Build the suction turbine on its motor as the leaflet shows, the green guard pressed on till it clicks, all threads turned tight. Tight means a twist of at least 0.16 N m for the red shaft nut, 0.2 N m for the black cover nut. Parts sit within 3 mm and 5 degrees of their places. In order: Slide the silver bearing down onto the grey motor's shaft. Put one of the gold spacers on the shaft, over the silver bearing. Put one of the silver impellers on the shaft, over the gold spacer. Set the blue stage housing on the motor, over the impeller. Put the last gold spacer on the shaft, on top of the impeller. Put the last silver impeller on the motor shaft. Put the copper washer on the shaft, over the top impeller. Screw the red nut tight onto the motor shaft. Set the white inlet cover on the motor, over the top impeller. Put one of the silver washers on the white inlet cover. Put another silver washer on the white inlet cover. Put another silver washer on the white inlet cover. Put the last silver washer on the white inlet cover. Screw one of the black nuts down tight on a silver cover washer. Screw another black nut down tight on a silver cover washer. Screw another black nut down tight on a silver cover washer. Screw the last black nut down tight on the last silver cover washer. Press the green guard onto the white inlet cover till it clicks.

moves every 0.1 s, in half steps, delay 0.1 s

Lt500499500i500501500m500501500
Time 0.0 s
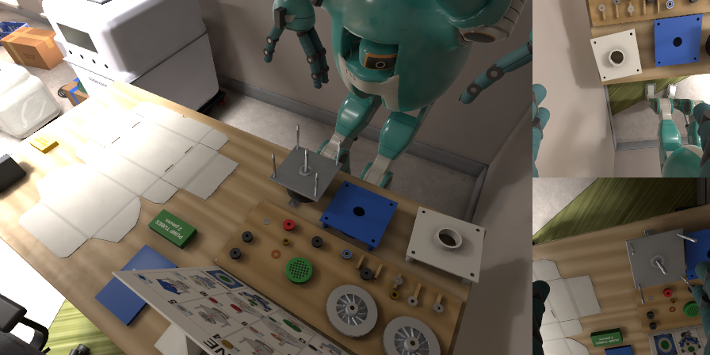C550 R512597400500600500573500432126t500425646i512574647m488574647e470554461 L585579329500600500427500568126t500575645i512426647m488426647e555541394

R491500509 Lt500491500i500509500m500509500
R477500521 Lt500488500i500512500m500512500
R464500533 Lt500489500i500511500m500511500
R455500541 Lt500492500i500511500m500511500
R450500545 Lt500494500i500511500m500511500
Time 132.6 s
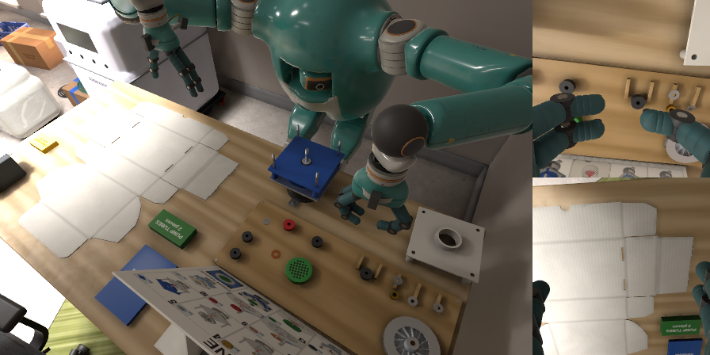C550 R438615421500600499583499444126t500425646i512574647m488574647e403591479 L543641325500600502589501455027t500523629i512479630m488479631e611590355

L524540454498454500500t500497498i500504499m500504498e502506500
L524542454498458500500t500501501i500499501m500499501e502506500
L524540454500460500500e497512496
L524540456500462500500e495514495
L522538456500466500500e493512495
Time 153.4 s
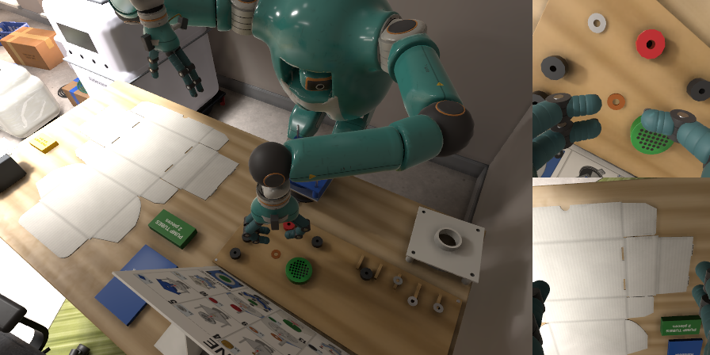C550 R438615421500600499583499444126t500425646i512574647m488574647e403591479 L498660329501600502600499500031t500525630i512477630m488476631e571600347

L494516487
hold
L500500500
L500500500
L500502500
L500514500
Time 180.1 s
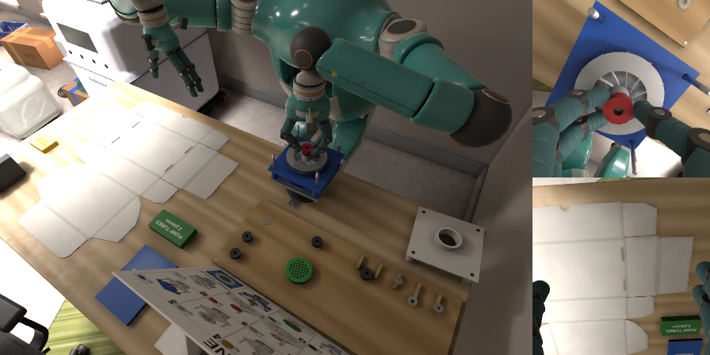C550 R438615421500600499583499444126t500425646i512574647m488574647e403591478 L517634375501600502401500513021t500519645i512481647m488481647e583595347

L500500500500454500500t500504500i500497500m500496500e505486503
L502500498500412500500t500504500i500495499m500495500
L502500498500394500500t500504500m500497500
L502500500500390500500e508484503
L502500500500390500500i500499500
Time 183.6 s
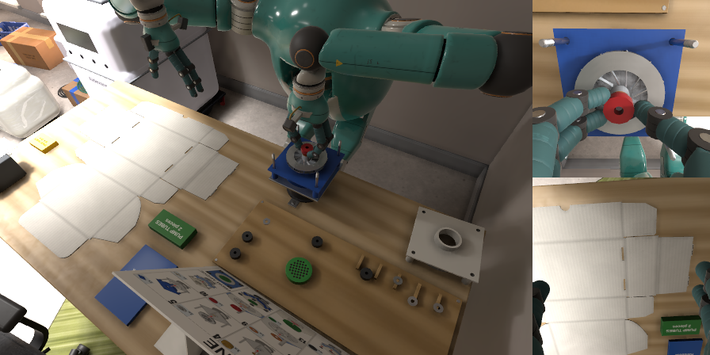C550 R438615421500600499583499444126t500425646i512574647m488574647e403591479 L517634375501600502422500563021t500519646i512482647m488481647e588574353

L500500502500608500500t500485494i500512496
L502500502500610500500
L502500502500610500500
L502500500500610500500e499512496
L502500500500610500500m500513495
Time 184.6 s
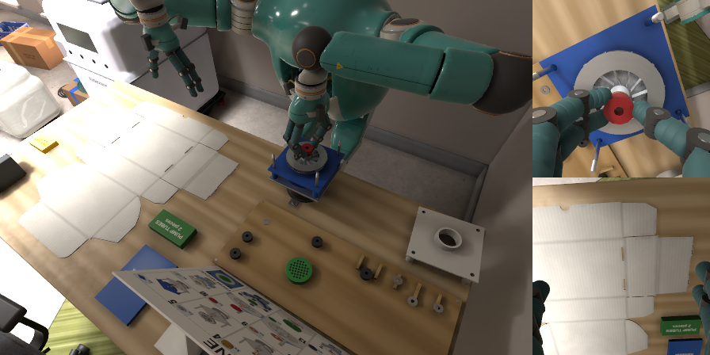C550 R438615421500600499583499444126t500425646i512574647m488574647e403591478 L518635375501600501592499540018t500518645i512484646m488482647e588581351

L500500498500610500500
L500500498500610500500
L500500498500610500500e498508498
L500500498500610498500
L498500498500610498500
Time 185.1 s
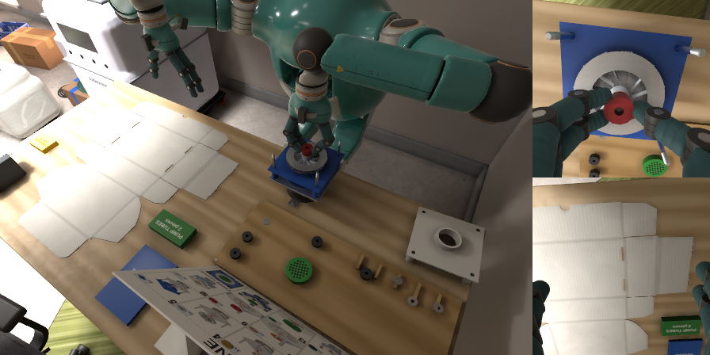C550 R438615421500600499583499444126t500425646i512574647m488574647e403591478 L518635375501600502581500441018t500518645i512484646m488482647e588584350

L498500498500610500500
L498500498500610500500t500484494i500511496m500513496e497510496
L498500498500610500500t500485494i500510496
L496500499500610500500
L496500501500610500500
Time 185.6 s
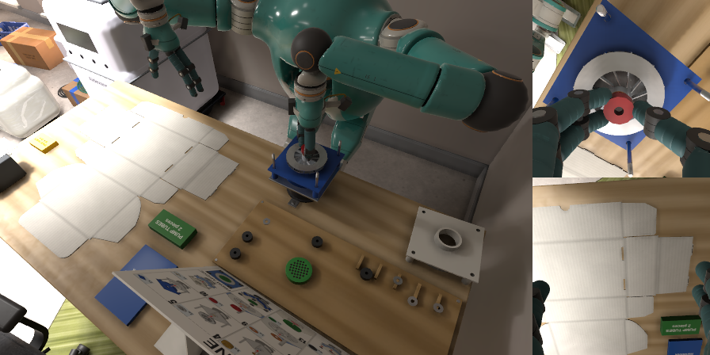C550 R438615421500600499583499444126t500425646i512574647m488574647e403591478 L518635374501600502489502401018t500518645i512484646m488482647e586588349

L496500501498610500500i500511495e495510497
L496500501500610500500t500482493i500513495m500515495
L498500502500610500500t500481491i500515494m500517494
L498500502500610500500t500485493i500512495m500514495
L498500502500610500500t500495498i500504499m500505499e494514497
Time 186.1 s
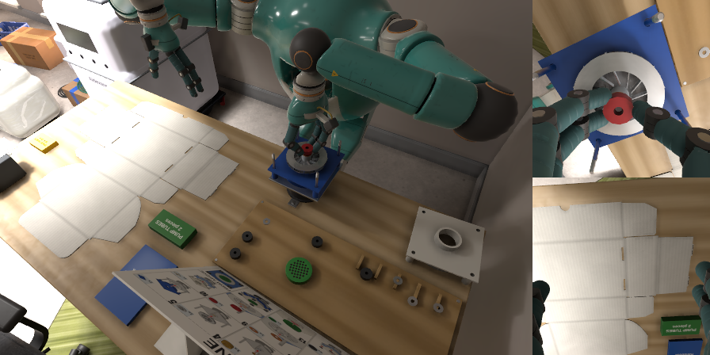C550 R438615421500600499583499444126t500425646i512574647m488574647e403591478 L517635375501600502409502459017t500517645i512484646m488482647e584592348

L498500502500602500500t500501500i500499500m500499500
L498500502500560500500t500502500i500498500m500498500
L500500500500510500500t500503500i500497500m500497500
L500500500500454502500t500504500i500496500m500496500
L500500498500412500500t500505500i500495500m500495499e508484503
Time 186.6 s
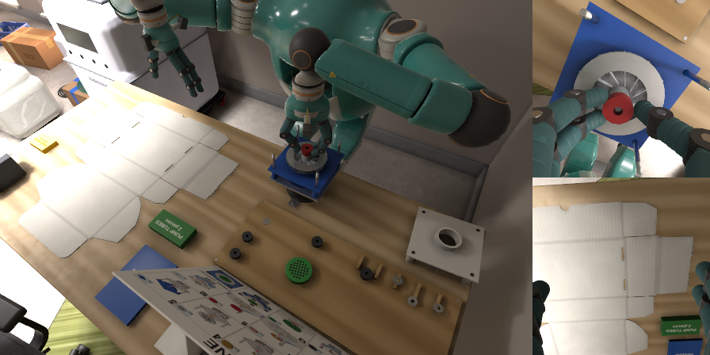C550 R438615421500600499583499444126t500425646i512574647m488574647e403591479 L517635375501600502400501509024t500520645i512480646m488479647e583595347

L502500498500394500500t500504500m500497499
L502500498500392500500
L502500500500390500500e506486503
L502500500500390500500t500501500
L502500500500392500500e505480505
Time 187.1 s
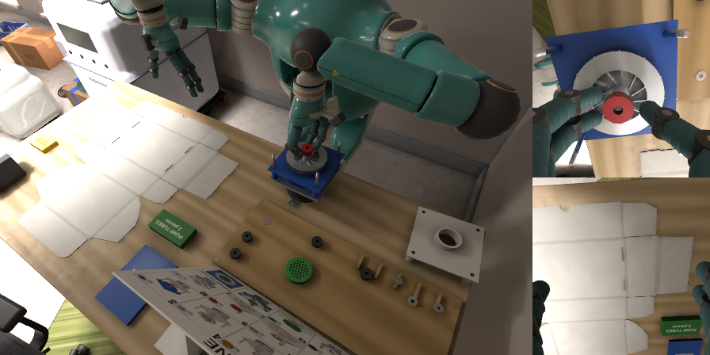C550 R438615421500600499583499444126t500425646i512574647m488574647e403591479 L517635375501600501439502421032t500525645i512476646m488475646e585591348

L502500498500392500500
L502500500500390500500
L502500500500390500500
L502500500500390500500e505482505
L502498502500390500500
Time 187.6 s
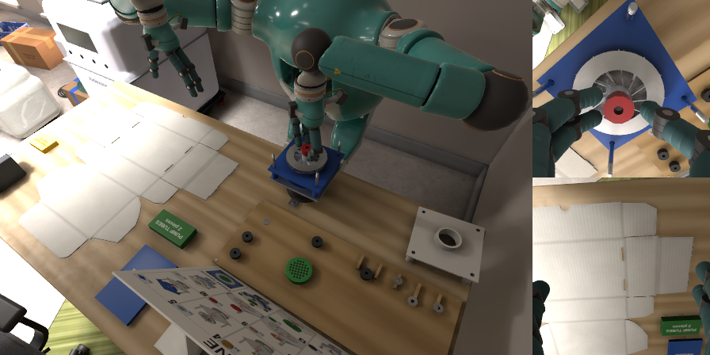C550 R438615421500600499583499444126t500425646i512574647m488574647e403591478 L518635374501600501537501407033t500526645i512476646m488475646e586588349

L502498502500390502500
L500500502500392502500
L500500502502392500500e503482506
L501500504502390500500
L500500502500390500500
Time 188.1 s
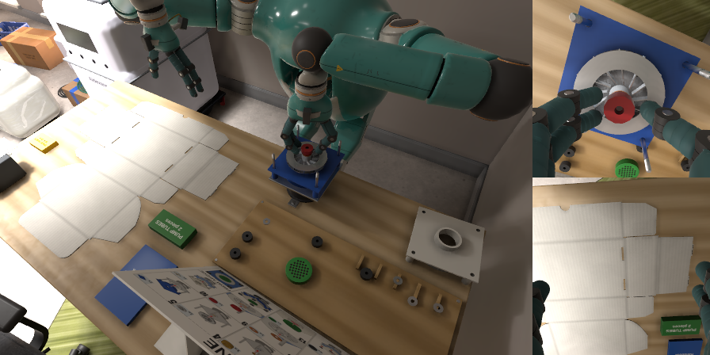C550 R438615421500600499583499444126t500425646i512574647m488574647e403591478 L518634375501600502599499485033t500526645i512476646m488475646e588583350

L498502502500392500500
L498500502500390500500e501486504
L498500502500390500500
L498500500500390500500
L498500500500392500500e503482506
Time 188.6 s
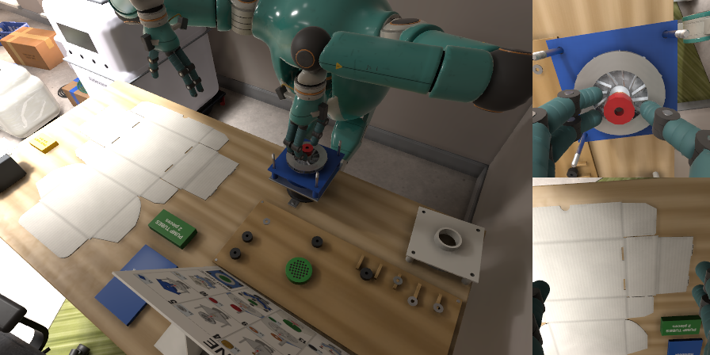C550 R438615421500600499583499444126t500425646i512574647m488574647e403591478 L518635375501600501563498578033t500526645i512476646m488475646e588580351

L498500500500392500500
L498500500500390500500
L498500500500390500500
L498500498500392500500t500496500i500504500m500504500
L500500498500390500500i500505500e503482508
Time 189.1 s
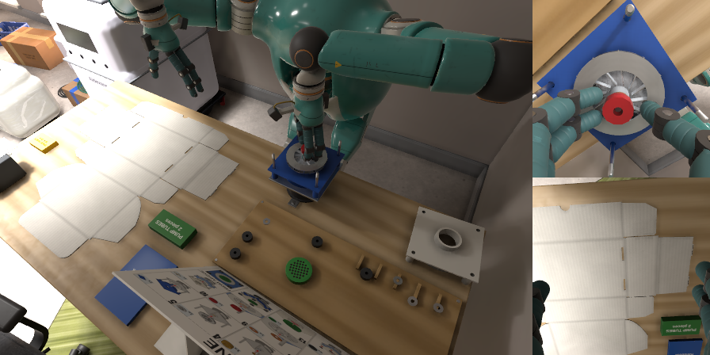C550 R438615421500600499583499444126t500425646i512574647m488574647e403591479 L517635375501600502464499593033t500526645i512476646m488475646e588576352

L500500498500398500500t500495500i500505500m500505500
L500498500498438500500t500495500i500505500m500505500
L500500500500478500500t500496500i500505500m500505500
Lt500496500i500505500m500505500
Lt500499500i500501500m500501500
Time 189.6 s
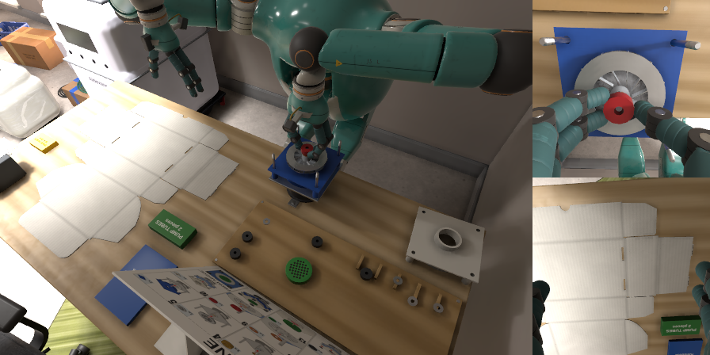C550 R438615421500600499583499444126t500425646i512574647m488574647e403591478 L517635375501600502418500557020t500519645i512482647m488481647e588574354

L498500500500508500500t500492497i500506498m500506498
L498500500500548500500t500484493i500512495m500512495
L500500502500588500500t500480490i500517493m500516493
L500500502500606500500t500481491e501510496
L500500502500610500500t500481491m500516494
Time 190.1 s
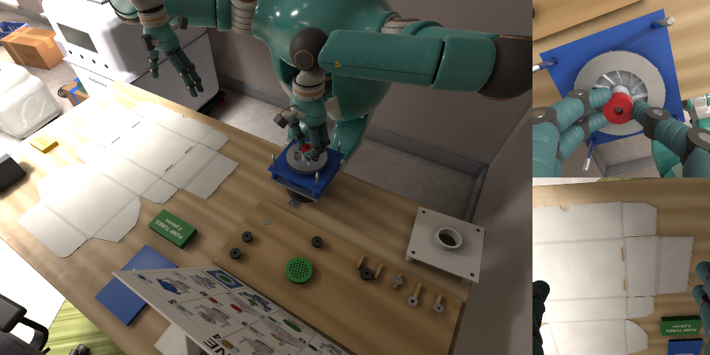C550 R438615421500600499583499444126t500425646i512574647m488574647e403591478 L517635375501600502451499587016t500516644i512484646m488483646e588575353

L502498500500610502500
L502498500500610502500
L502500500500610500500e501510496
L500500500500610500500
L500498500500610500500
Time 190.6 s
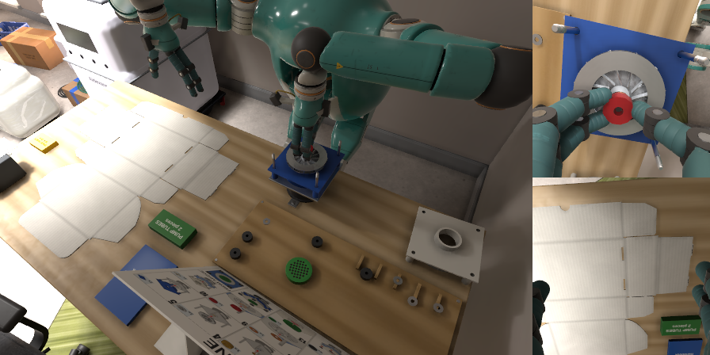C550 R438615421500600499583499444126t500425646i512574647m488574647e403591478 L518635376501600502551498586016t500517644i512484646m488483646e588579352

L500498498500610500500e497512496
L500498498500610500500
L500498498500608500500
L500498498500610500500e498506498
L500498498500610500500
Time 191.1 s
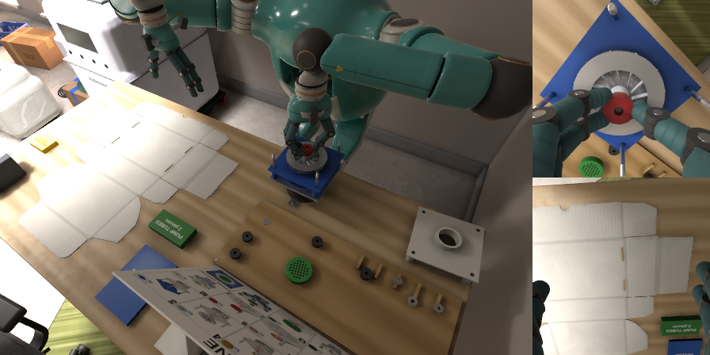C550 R438615421500600499583499444126t500425646i512574647m488574647e403591478 L518635375501600502600499500016t500517644i512484646m488483646e588583350

L500498498500610500500
L498500498500610500500
L498500498498610500500
L498498498498610500500e497510496
L498498498500610500500
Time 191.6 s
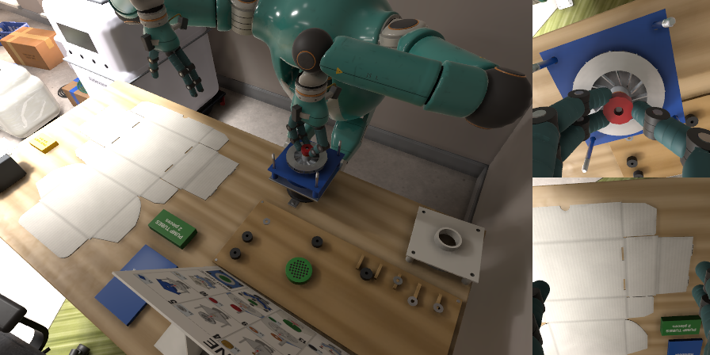C550 R438615421500600499583499444126t500425646i512574647m488574647e403591478 L518635375501600501550501413016t500517644i512484646m488483646e587587349

L498498500500610500500
L498498500500610500500e495512497
L496498501500610498500
L496498501498610500500
L498498500500610500500e497512496
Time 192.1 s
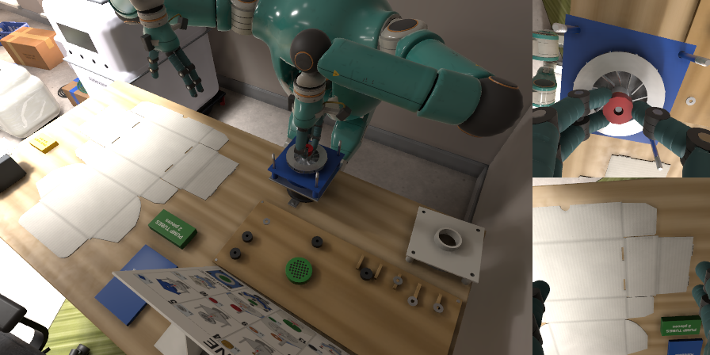C550 R438615421500600499583499444126t500425646i512574647m488574647e403591479 L517635374501600502450502414016t500517644i512484646m488483646e585590348

L498498502500610500500
L498498502500610500500t500485494i500512496m500512496
L498498502500610500500t500495499i500504499m500504499e495512497
L498500502498602500500t500501500i500499500m500499500
L498500500498560500500t500502500i500498500m500498500
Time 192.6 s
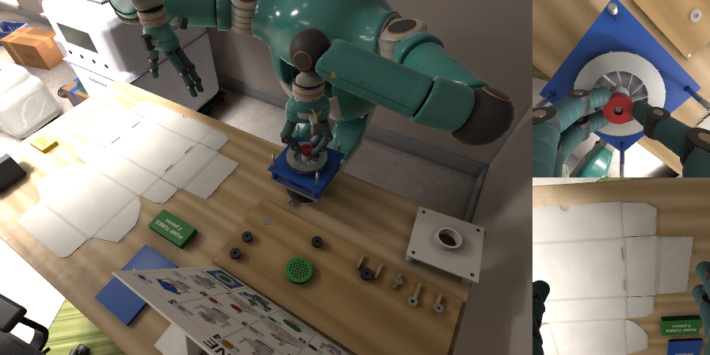C550 R438615421500600499583499444126t500425646i512574647m488574647e403591479 L517635375501600502400501499018t500517645i512483647m488482647e584594347

L500500500500510500500t500503499i500497499m500497499
L500500498502456500500t500504500i500497500m500497500
L502500498500414500500t500505500i500494500m500495500e506486503
L502500500500396500500t500504501i500494500
L502500500500394500500t500503501i500496500m500498500
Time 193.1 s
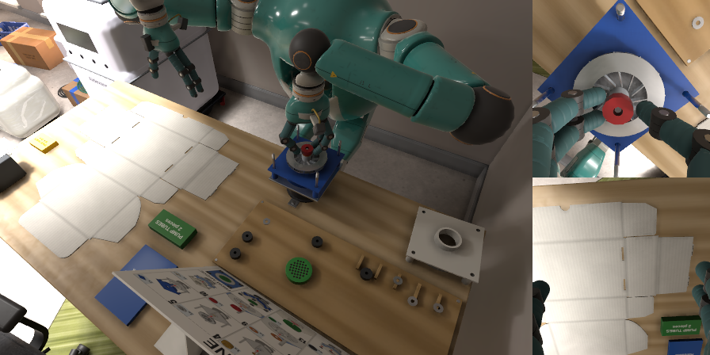C550 R438615421500600499583499444126t500425646i512574647m488574647e403591479 L517635375501600501404501472029t500523645i512477647m488477646e584594347

L502500498500394500500i500499500e510484503
L502500498500394500500
L502500500500394500500t500501500i500501500
L502500500500394500500e505482505
L502500500500394500500
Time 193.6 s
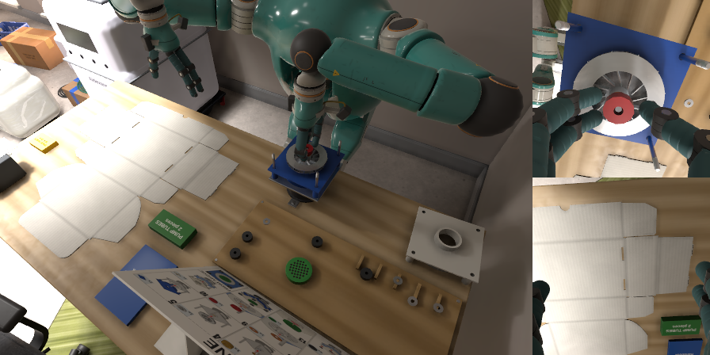C550 R438615421500600499583499444126t500425646i512574647m488574647e403591479 L518635374501600501472502404032t500525646i512475646m488476646e586590348

L502500502500394500500
L502498502500394500500
L500500502500394502500e509482505
L500500502500394502500
L502500502500394500500
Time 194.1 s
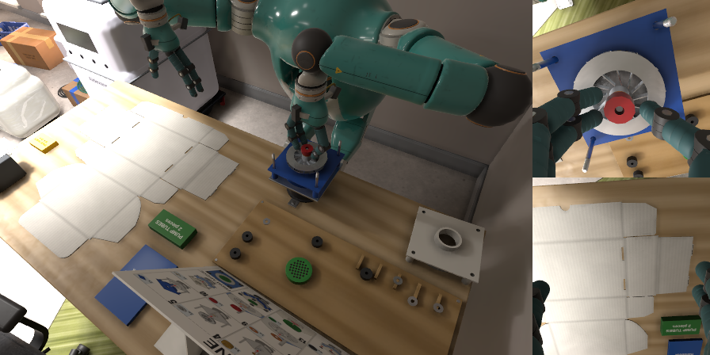C550 R438615421500600499583499444126t500425646i512574647m488574647e403591478 L518635375501600501567501425033t500525646i512476646m488476646e587586349

L500500502502394500500
L500500502500394500500e505486503
L500500502500394500500
L498500502500394500500
L498500502500394500500e503486504
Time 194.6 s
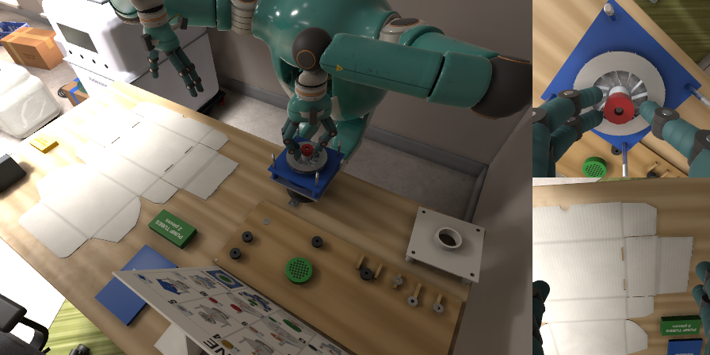C550 R438615421500600499583499444126t500425646i512574647m488574647e403591479 L518635375501600501599499517033t500525646i512476646m488476646e588582350

L498500500500396500500
L498498500500394500500
L498500502500394500500t500496500i500504500m500504500e505486503
L498500500500394500500t500495500i500505500m500505500
L498500500500402500500t500495500
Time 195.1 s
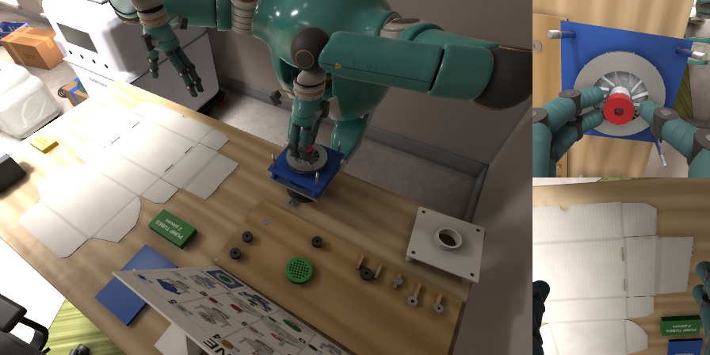C550 R438615421500600499583499444126t500425646i512574647m488574647e403591479 L518635376501600501538498592029t500524646i512477646m488477646e588579351

L500500500500438502500t500495500i500505500m500505500
L500500500t500495500i500505500m500505500
Lt500495500i500505500m500499500
Lt500496498i500502499m500503499
L500500500500508498500t500487494i500509496m500510496
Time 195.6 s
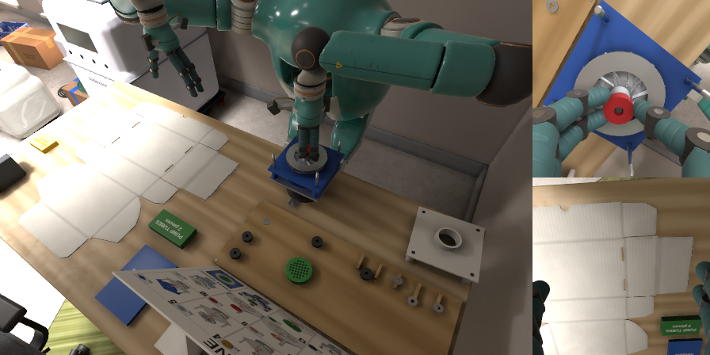C550 R438615421500600499583499444126t500425646i512574647m488574647e403591479 L517635376500600502502498600020t500518646i512482647m488480647e588578352

L502500500500544498500t500478489i500516493m500519493e500500500
L502500500500582500500t500473485i500521490m500523490
L502498500500600500500i500520492
L502498500500604500500t500473486i500520492e501510496
L502498498500604500500
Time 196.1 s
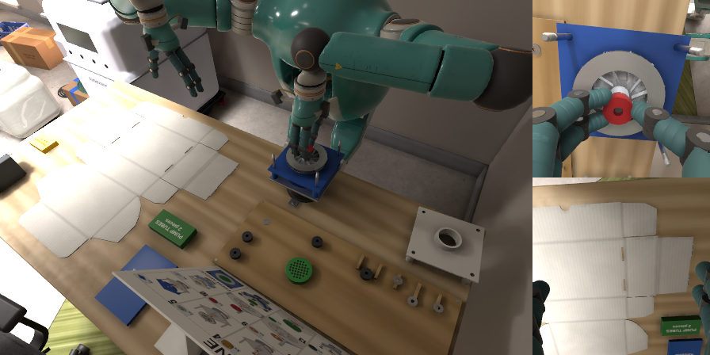C550 R438615421500600499583499444126t500425646i512574647m488574647e403591478 L518635376501600501560498580015t500516644i512484645m488483646e588579351

L502498498500604500500
L500498498500604500500
L500498498500606500500e500508498
L500498498500604500500
L500498498500604500500
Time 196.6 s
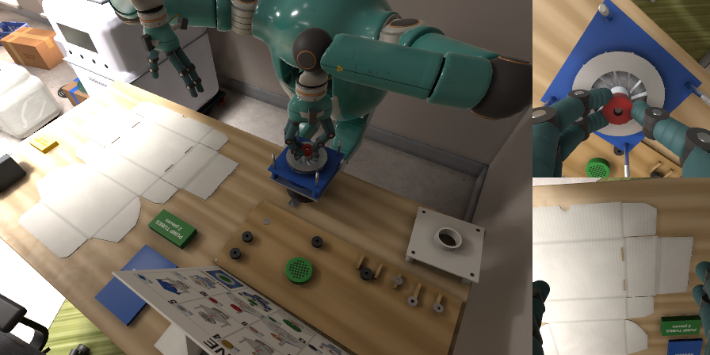C550 R438615421500600499583499444126t500425646i512574647m488574647e403591478 L518635375501600501600499493015t500516644i512484646m488483646e588583350

L498498498500604500500
L498498498500604500500e497510496
L498498498500604500500
L498498498500604498500
L498498500498606498500e492508497
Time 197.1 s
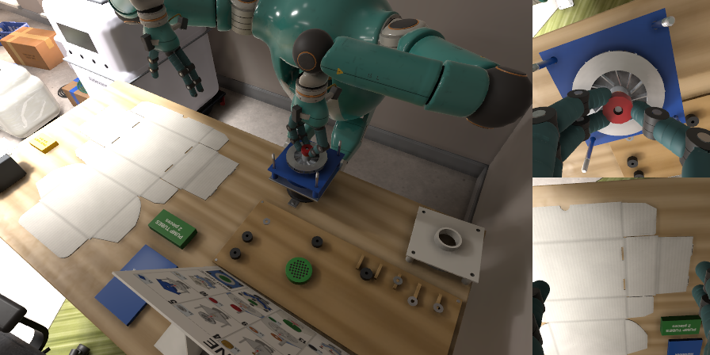C550 R438615421500600499583499444126t500425646i512574647m488574647e403591478 L518635374501600502550501413015t500516644i512483646m488483646e588586349

L498498502500606500500i500522490m500520491
L503500504500606498500i500526488m500517492
L508500501500600498500i500528488m500512495
L510498501500564498500i500530487m500508497
Lt500475486i500528489m500508496
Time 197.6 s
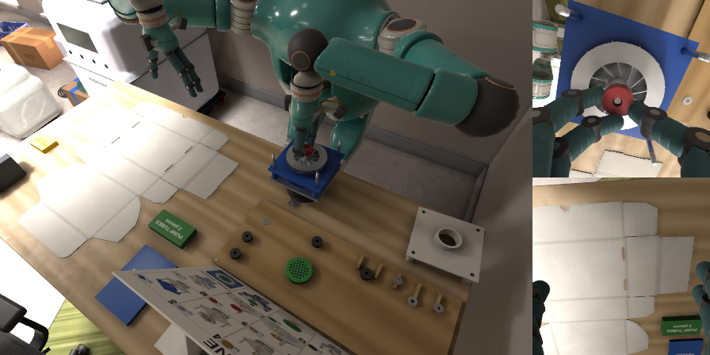C550 R437615421500600499583499444126t500425646i512574647m488574647e403591479 L516635375500600502461502408008t500514644i512478647m488498640e585590348

Lm500503499
Lt500475486m500500501
Lt500481490i500522492
L512502498500500498500t500493497i500508498m500499500
Lt500501500i500499500
Lt500502500i500498500m500497500
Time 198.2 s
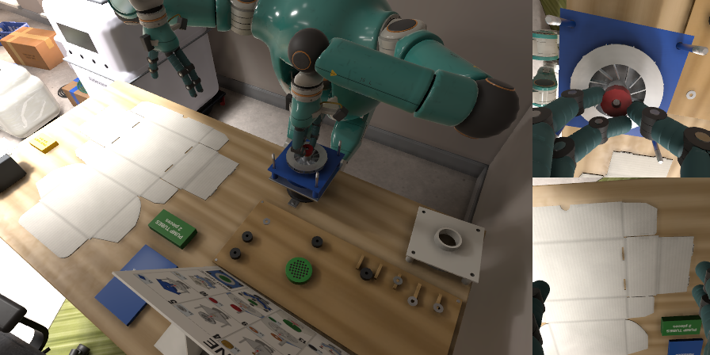C550 R437615421500600499583499444126t500425646i512574647m488574647e403591478 L516635375500600502456502410007t500514644i512478647m488502639e585591348

Lt500503500i500497500m500495501
L512500498t500503500i500496500m500493502
Lt500512500i500491499m500474506
Lt500511501i500495499m500466508
Li500500499m500459509
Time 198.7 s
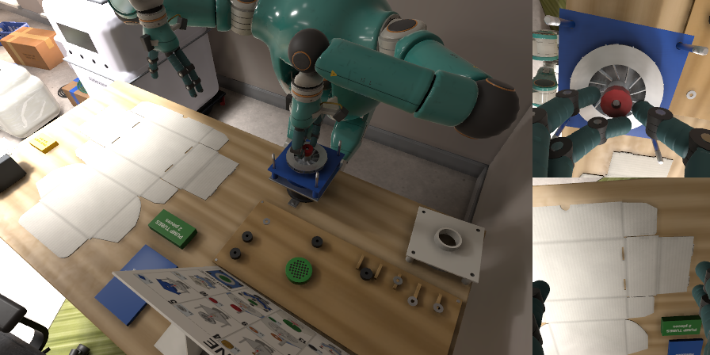C550 R437615421500600499583499444126t500425646i512574647m488574647e403591479 L516635374500600502456502410017t500521644i512472647m488501637e585591348

Lm500458508
L517504506499492496500m500454507e506490503
L519506505499454496500m500453506
L506500499500414500500m500498501
L500500498500398500500m500517500
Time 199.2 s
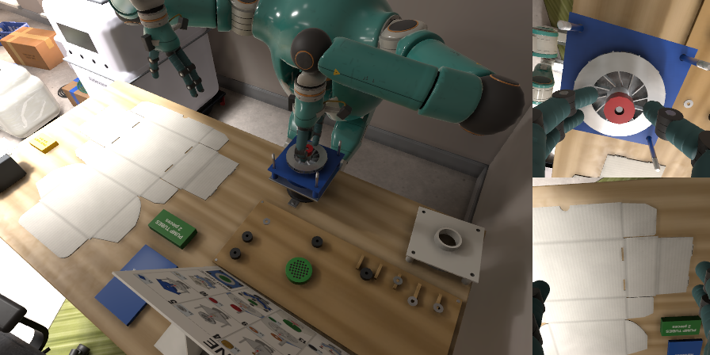C550 R438615421500600499583499444126t500425646i512574647m488574647e403591478 L518635375501600501471501404049t500528645i512471646m488453647e586589349

L500500500500396500500m500521500e508484503
L502500502500396500500
L502500502500396500500t500496500i500504500m500502500
L502502502500396500500t500495500i500505500m500505500
L500500502500404502500m500506500e507486505
